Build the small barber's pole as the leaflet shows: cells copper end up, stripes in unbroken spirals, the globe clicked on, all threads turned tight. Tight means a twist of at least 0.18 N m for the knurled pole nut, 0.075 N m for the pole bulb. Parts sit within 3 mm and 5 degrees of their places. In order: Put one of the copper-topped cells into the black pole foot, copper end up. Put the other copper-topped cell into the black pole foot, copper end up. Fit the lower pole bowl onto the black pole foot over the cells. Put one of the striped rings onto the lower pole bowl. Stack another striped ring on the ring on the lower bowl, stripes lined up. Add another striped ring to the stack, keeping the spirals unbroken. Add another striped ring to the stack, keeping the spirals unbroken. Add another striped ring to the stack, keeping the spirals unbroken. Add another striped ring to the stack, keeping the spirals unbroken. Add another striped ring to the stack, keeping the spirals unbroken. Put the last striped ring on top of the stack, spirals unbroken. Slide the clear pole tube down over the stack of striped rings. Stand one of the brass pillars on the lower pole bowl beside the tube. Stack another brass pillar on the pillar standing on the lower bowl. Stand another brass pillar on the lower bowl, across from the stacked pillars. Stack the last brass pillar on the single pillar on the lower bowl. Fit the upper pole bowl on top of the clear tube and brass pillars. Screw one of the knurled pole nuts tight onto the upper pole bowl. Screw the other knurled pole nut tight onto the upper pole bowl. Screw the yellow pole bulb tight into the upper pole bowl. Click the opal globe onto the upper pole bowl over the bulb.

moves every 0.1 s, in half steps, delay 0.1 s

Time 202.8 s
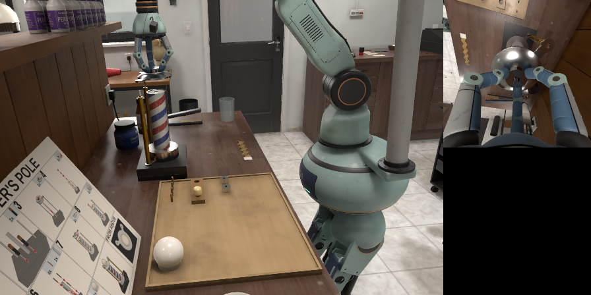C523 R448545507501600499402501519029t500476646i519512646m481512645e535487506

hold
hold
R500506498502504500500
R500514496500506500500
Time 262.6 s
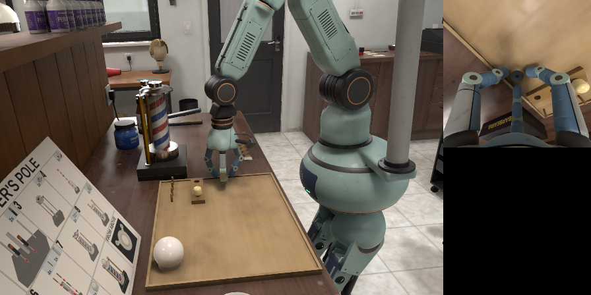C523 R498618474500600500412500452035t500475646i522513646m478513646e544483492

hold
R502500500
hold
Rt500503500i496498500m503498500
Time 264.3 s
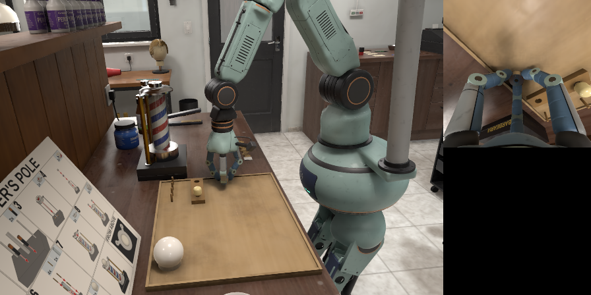C523 R498619474500600500412500452019t500481646i515509646m486509646e543483491

R492414502500464500500t500511495i486491492
R484402507502452500500
R474400509502444500500
R463404512500438500500
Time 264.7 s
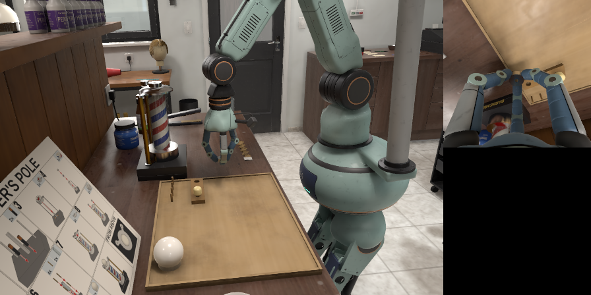C523 R496601474500600499426500433019t500481646i514509646m486509646e554477496

R455414514500438500500
R445420515500436500500
R439428517502436500500
R435436517502438500500
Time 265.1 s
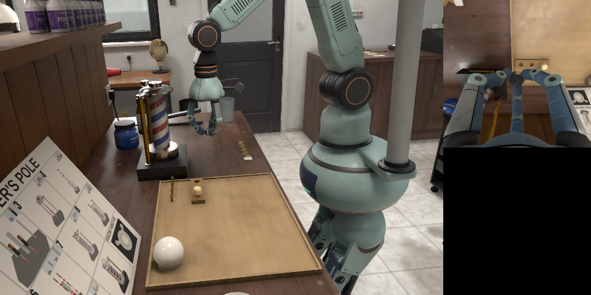C523 R486581477500600499465499406019t500481646i514509646m486509646e559475499

R431440520500436502500
R429442520500436502500
R431442522500438500500
R429442522502438500500i487490492m513491493
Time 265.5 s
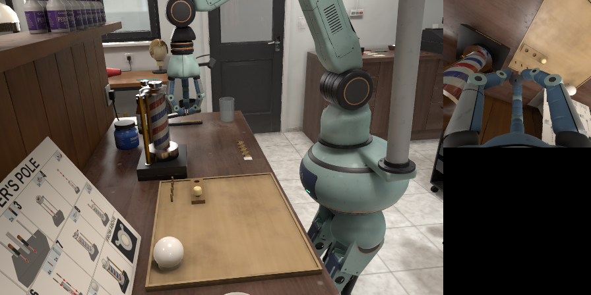C523 R471567481500600499513499401019t500481646i514509646m486509646e552477499

R425440522502436502500
R423438520500436502500
R423438522500438502500
R423446522500444502500
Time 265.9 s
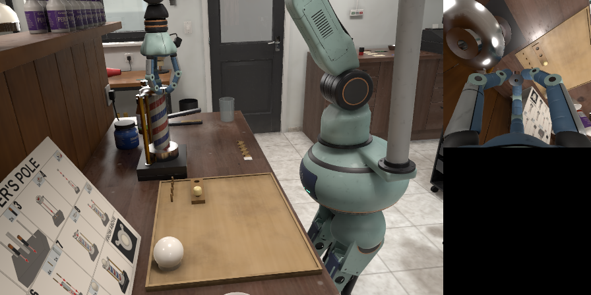C523 R455554486501600499558499419019t500481646i515508646m486508646e541484499

R425460522500450502500
R451496513500464500500
R478526505500480500500
R494524502500490502500
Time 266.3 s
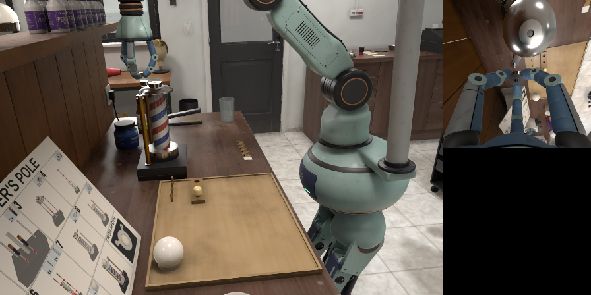C523 R440546490501600499583499445019t500481646i515508646m486508646e526495500

hold
hold
hold
R500506498502490500500
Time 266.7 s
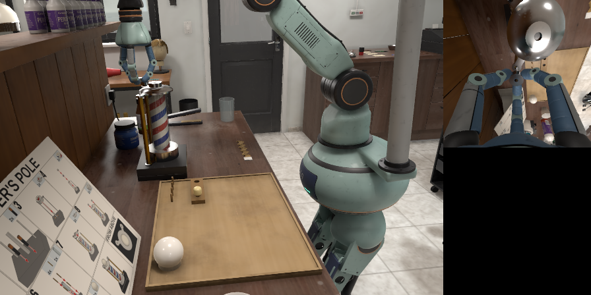C523 R440549491500600499586499448019t500481646i515508646m486508646e526495500

R500510498504478500500
R502512498502474500500
R502512500502474500500
R500512500502476502500
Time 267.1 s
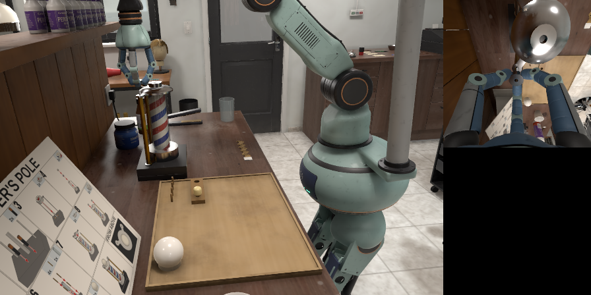C523 R440551490500600501592500460019t500481646i515508646m486508646e526495499

R500512500502476502500
R502506500502484500500
Rt500512494m512491493
hold
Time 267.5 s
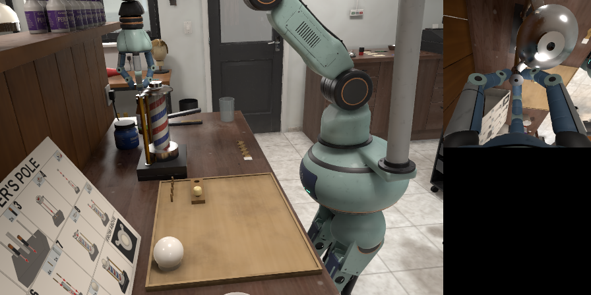C523 R440553490500600502597501476019t500481646i515508646m486508646e527494499

hold
hold
hold
R500506500
R500510500
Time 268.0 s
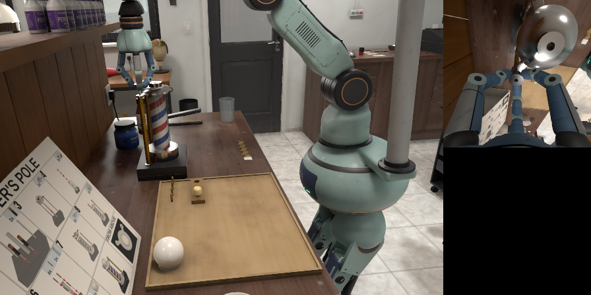C523 R440553490500600502597501476019t500481646i515508646m485508646e527494499

R502510500
R502512500
R500512500
R498508500
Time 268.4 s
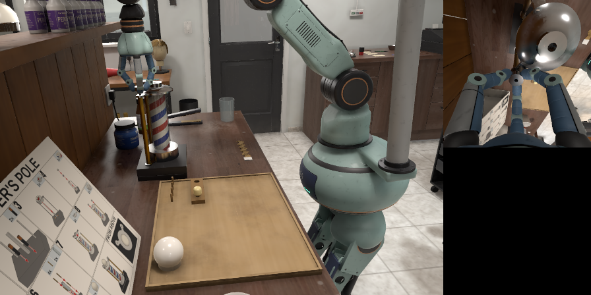C523 R440556490500600502597501476019t500481646i515508646m485508646e527494499

R500506500
hold
hold
R498502500500550498500i488491493m511491494
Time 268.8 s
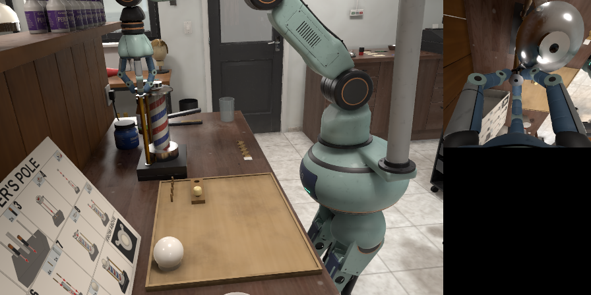C523 R440557490500600502597501476019t500481646i515508646m485508646e527494499

R498502498500598498500
R498502498500612500500
R498502498498616500500t500511495i489492494m510492495
R498502500498618500500m509492495
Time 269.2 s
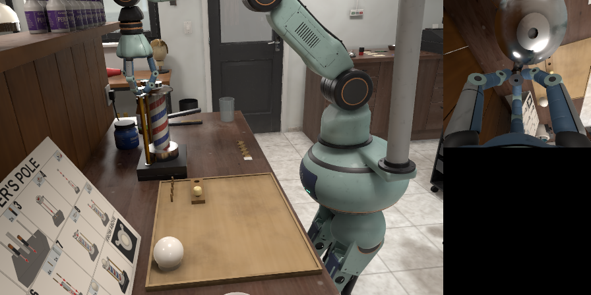C523 R440557490501600502568501427019t500481646i515508646m485508646e526495499

R498502500500616498500
R498502500500616498500
R498502500498618500500
R498502500498618500500
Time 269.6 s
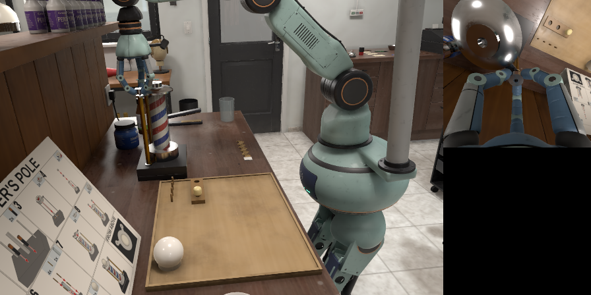C523 R440557490502600500486501401019t500481646i515507646m485508646e525496499

R498502500498614500500
R500502500500616500500
R500502500500616500500
R500502500498616500500
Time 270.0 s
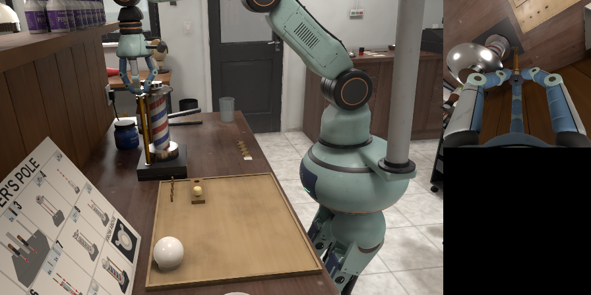C523 R439557490501600499414500448019t500481646i515508646m485508646e526495500

R500502500498616500500
R500502500498614500500t500511495i490492494
R500502500498618500500
R500502500498616500500
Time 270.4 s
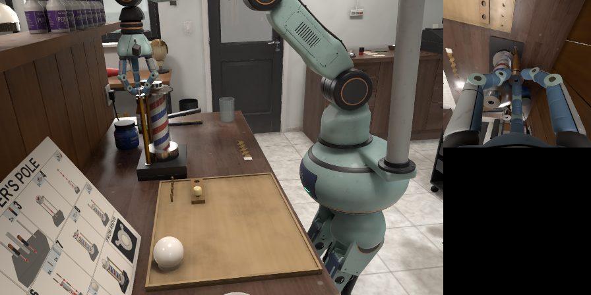C523 R439557491499600498406500533019t500481646i515508646m485508646e527494500

R500502500500616500500
R500502500500614500500
R500502498498616500500
R500502498498616500500
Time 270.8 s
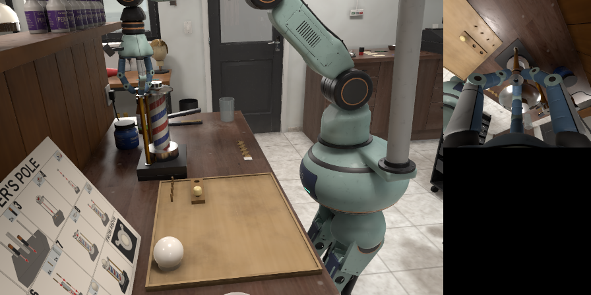C523 R440557491498600500466500594019t500481646i515508646m485508646e528493500

R500502498500616500500
R500502498500616500500
R500502498500618500500
R500502498500616500500
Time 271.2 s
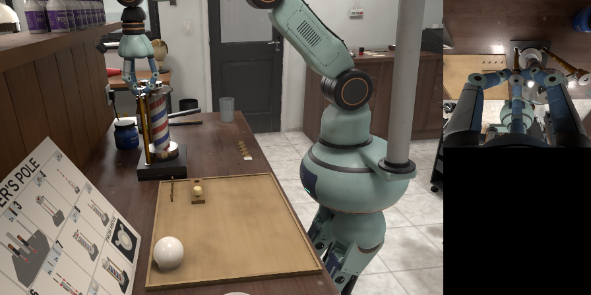C523 R440557491498600501551500586019t500481646i515508646m485508646e528493500

R500502498500608502500
R500502498500568502500
hold
R498502500
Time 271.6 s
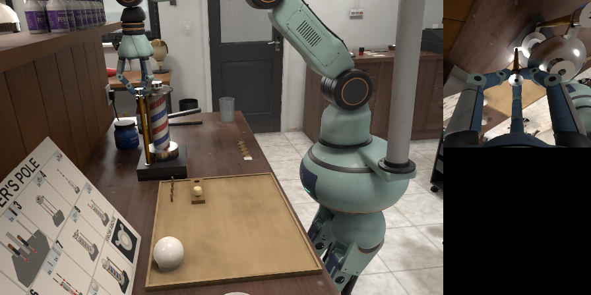C523 R440557491499600503595500530019t500481646i515507646m485508646e528493499

hold
Rt500508496i492494496m506493496
R498502500500500500500t500503499i497498499m502498499
Rt500499500i501501500m499501500
Rt500497500i503502500m497502500
Rt500496500i504502500m496502500
hold
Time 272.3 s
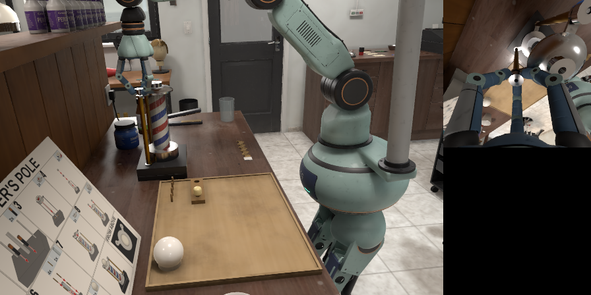C523 R440557491499600503596500529023t500479646i517509646m484510646e528494499

Rt500499500i503502500m497501500
Rt500499500i503502500m497502500
R500500500500492500500i502502500
R500498500500452498500t500499501m498501501
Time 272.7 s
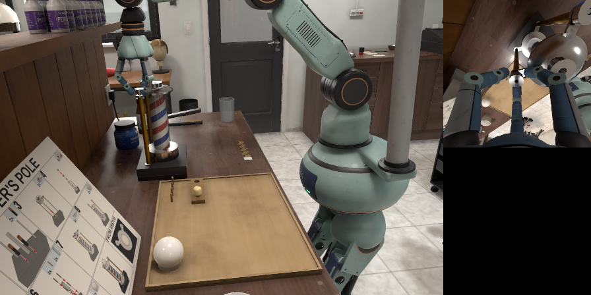C523 R440557491499600503596500529031t500476646i521511646m480511646e528494499

R500494500500412498500
R500496500500394498500
R500498500500388498500
R498498500500388498500
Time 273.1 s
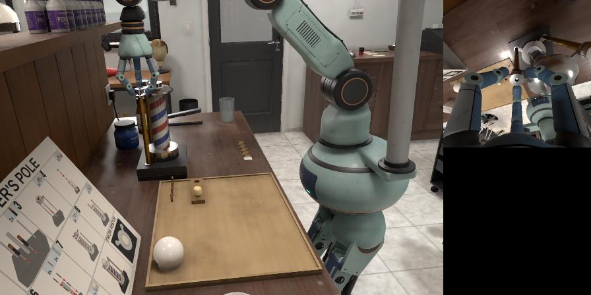C523 R440556491499600502566499575034t500475647i522512646m478512647e528494499

R498498500500390498500
R500500500500392498500
R500500500500390500500
R500498500500388500500
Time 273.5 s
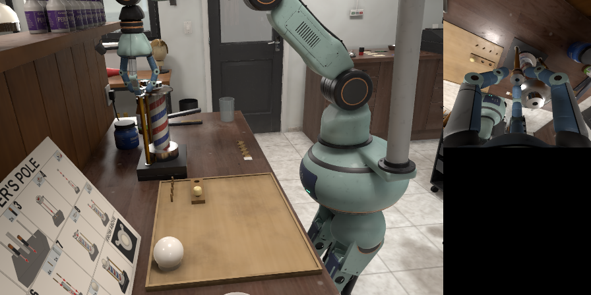C523 R440556491500600501488499599034t500475647i522512646m478512647e527494499

R500498500500390500500t500499500
R498500500500390500500
R500500500500390500500
R500500500502388500500
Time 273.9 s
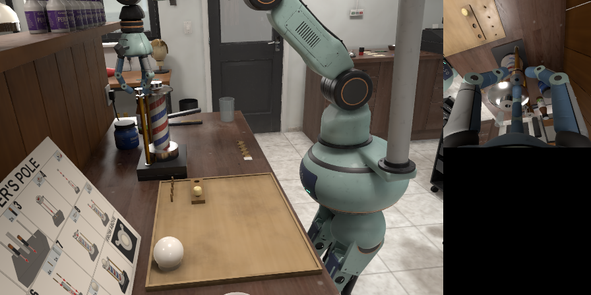C523 R440556490500600500418500557034t500474647i522512646m478512647e527494500

R500500500502390500500
R500500500502390500500
R500500500500390500500
R500500500500390500500
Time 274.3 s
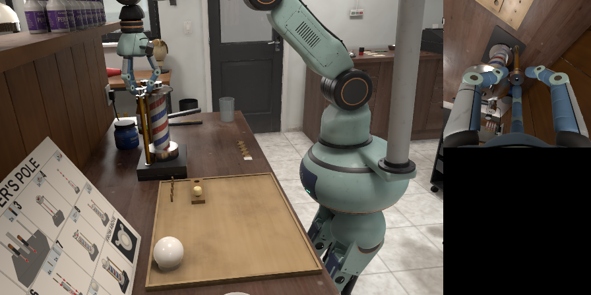C523 R440556491500600500403500476034t500474647i522512646m478512647e527494500

R500500500502390500500
R500500500502388500500
R500500498502390500500
R500500500500390500500
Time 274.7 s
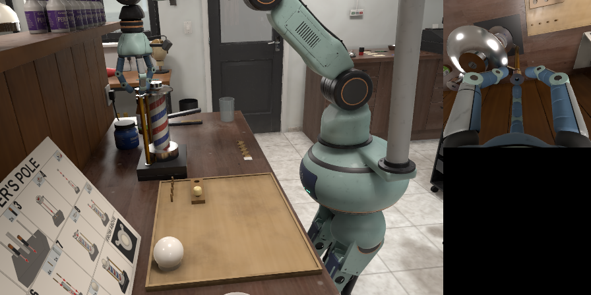C523 R440556490500600500454500411034t500474647i522512646m478512647e527494500

R500500500500390500500
R500500500502390500500
R500500500502390500500
R500500500500388500500
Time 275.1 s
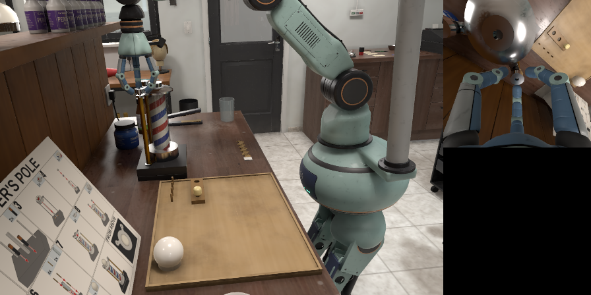C523 R440556490500600500535500406034t500474647i522512646m478512647e527494500

R500502500500388500500
R500504500500388502500
R500504500502396502500
R500500500502438500500
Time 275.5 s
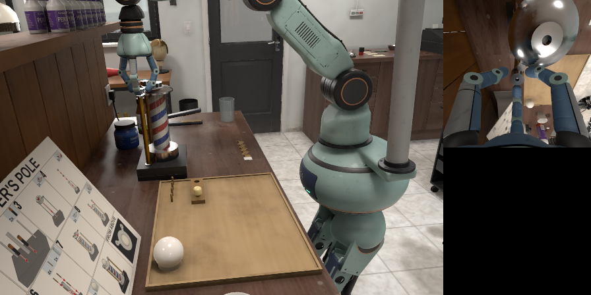C523 R440556490500600500593500464034t500474647i522512646m478512647e527494500

R500500500500478500500
hold
hold
Rt500506500i496498501m505498500
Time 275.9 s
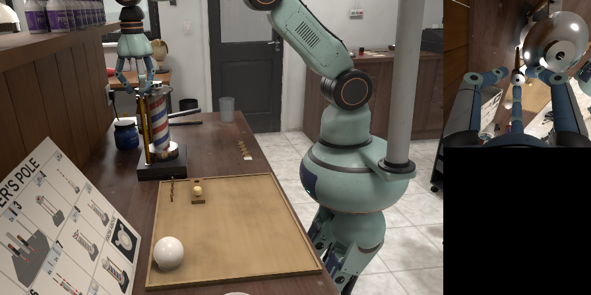C523 R440556490500600500600500492034t500474647i522512646m478512647e527494500

hold
Rt500506500i496498500m505497500
Rt500506500i494497500m505497500
Rt500506500m505497500
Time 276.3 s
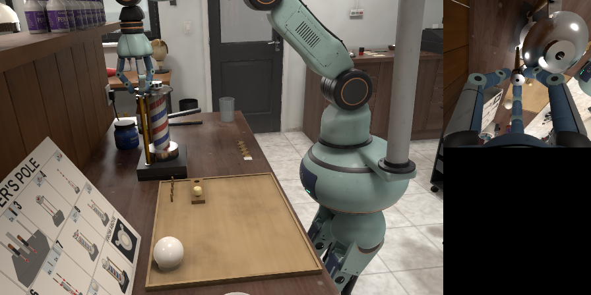C523 R440556490500600500600500492025t500480647i518510647m482510647e527494500

Rt500500499i499500500m503498500
Rt500505497i494496496m506496496
Rt500510495i489493493m511494493
R500500500500508500500t500513495i485492492m514492492
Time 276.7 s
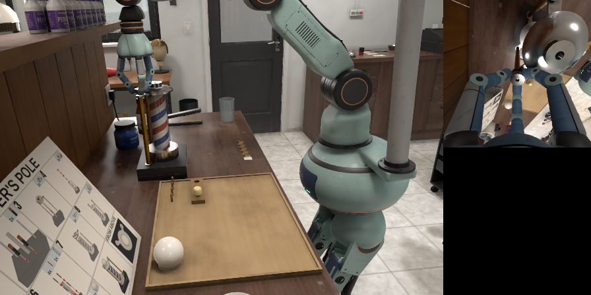C523 R440556490500600500600500492021t500481647i516509647m484509647e527494500

R500500500500546500500t500512495
R500500500500588500500
R500498500498608500500
R500498500498612500500
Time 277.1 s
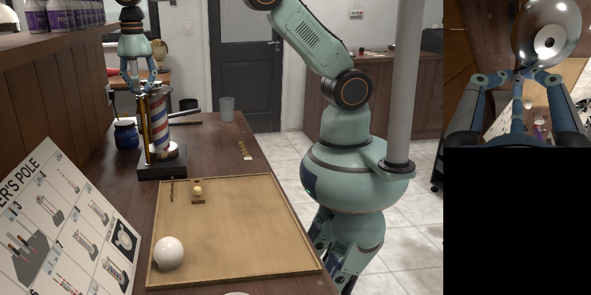C523 R440556491499600500586501450019t500483647i516509647m485509646e527494499

R500500500500612498500
R500500500500612498500
R500500500498612500500
R502500500498610500500
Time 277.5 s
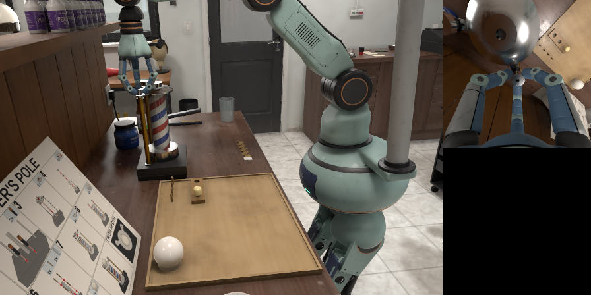C523 R440556491500600500518500402019t500483647i516509647m485509646e526495499

R500498500500610500500
R500500500500610500500
R500500500498610500500
R500498500498612500500
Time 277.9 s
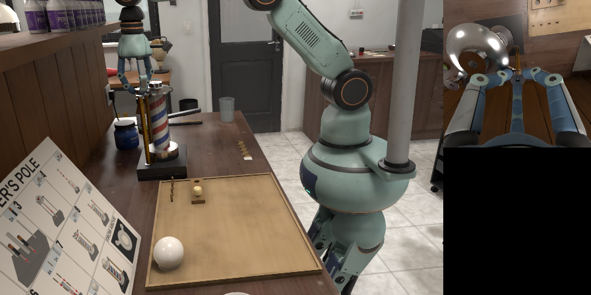C523 R440556491500600500439500421019t500483647i516508647m485509646e527494500

R500500500498610500500
R500500500500610500500
R500500500500610500500
R500500500498610500500m512491493
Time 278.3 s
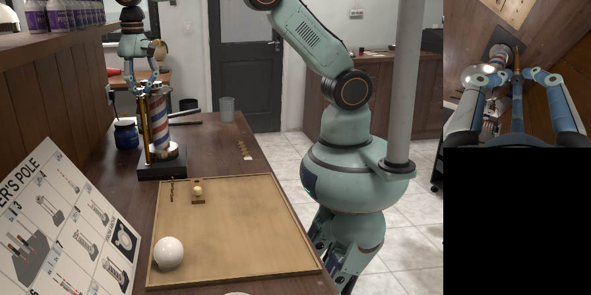C523 R440557491500600500400500492019t500483647i516508647m485509646e527494500

R500498500498612500500
R500500500498612500500
R500500500500610500500
R500498500500610500500
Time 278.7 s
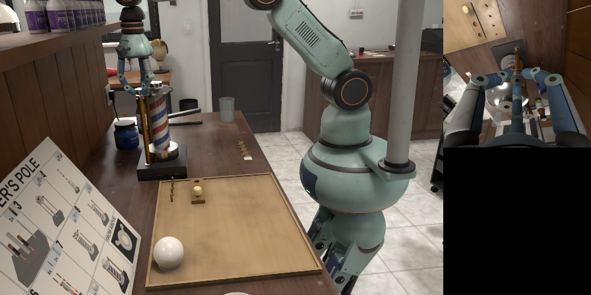C523 R440557491500600500428500570019t500483647i516509647m485509646e527494500

R500500500500612500500
R500500500498612500500
R500500500498610500500i485494493
R500500500500612500500
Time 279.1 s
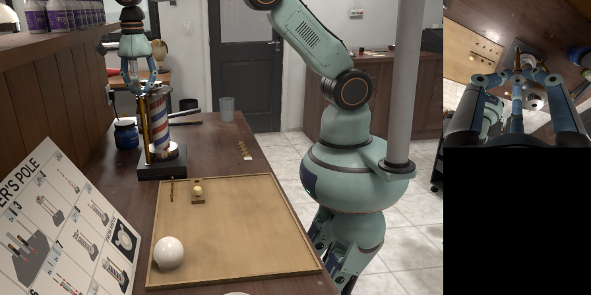C523 R440557490500600500504500600019t500483647i516509647m485509646e527494500

R500500500500612500500
R500500500500612500500
R500498500500612500500
R500498500498604500500
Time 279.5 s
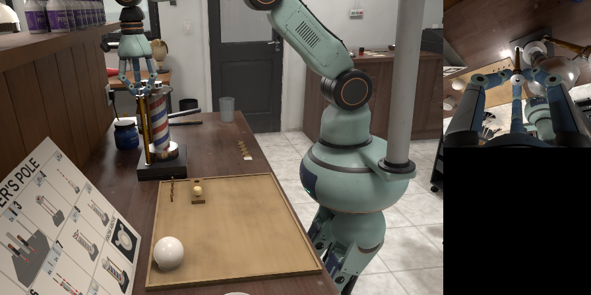C523 R440557490500600500578500563019t500483647i516509647m485508646e527494500

R500500500498564500500
R502500500500522500500
hold
hold
